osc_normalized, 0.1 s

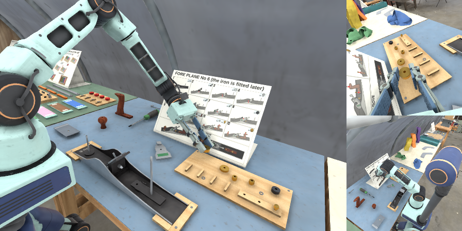R 470 -272 68, -21 -82 -54, -97 25 0, 29. Base. Camera -54 -507 423, 74 53 -41, 60 -80 4

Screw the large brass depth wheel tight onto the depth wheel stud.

[0.042, 0.068, 0.114, 0.000, 0.000, 0.000, 1.00, 0.000, 0.000, 0.000]
